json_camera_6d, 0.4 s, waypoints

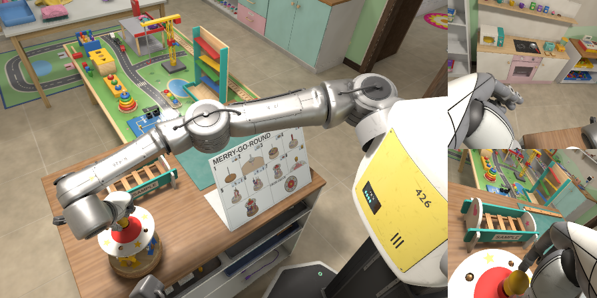R -298 206 859, -3 67 74, 15 -73 67, 20, tips 14 26 134, 17 76 136, 7 47 69, -11 46 61. L -149 226 399, -26 -6 96, 78 -60 17, 104, tips 9 10 133, 25 -112 135, 7 -113 135, -11 -113 131. Base. Camera 1009, 3 -68 -73
{"right": {"position": [-0.298, 0.206, 0.859], "rotation": [-0.989, -0.127, 0.077, 0.146, -0.729, 0.668], "gripper": 0.020, "thumb": [0.014, 0.026, 0.134], "index": [0.017, 0.076, 0.136], "middle": [0.007, 0.047, 0.069], "ring": [-0.011, 0.046, 0.061]}, "left": {"position": [-0.149, 0.226, 0.399], "rotation": [-0.562, -0.801, -0.207, 0.785, -0.595, 0.173], "gripper": 0.104, "thumb": [0.009, 0.010, 0.133], "index": [0.025, -0.112, 0.135], "middle": [0.007, -0.113, 0.135], "ring": [-0.011, -0.113, 0.131]}, "base": [0.000, 0.000, 0.000]}

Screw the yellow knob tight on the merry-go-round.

{"right": {"position": [-0.298, 0.206, 0.859], "rotation": [-0.999, -0.006, -0.037, -0.020, -0.736, 0.677], "gripper": 0.023, "thumb": [0.014, 0.024, 0.134], "index": [0.016, 0.078, 0.136], "middle": [0.007, 0.047, 0.076], "ring": [-0.011, 0.044, 0.068]}, "left": {"position": [-0.149, 0.226, 0.399], "rotation": [-0.561, -0.802, -0.206, 0.785, -0.595, 0.174], "gripper": 0.104, "thumb": [0.009, 0.010, 0.133], "index": [0.025, -0.112, 0.135], "middle": [0.006, -0.113, 0.135], "ring": [-0.011, -0.113, 0.131]}, "base": [0.000, 0.000, 0.000]}
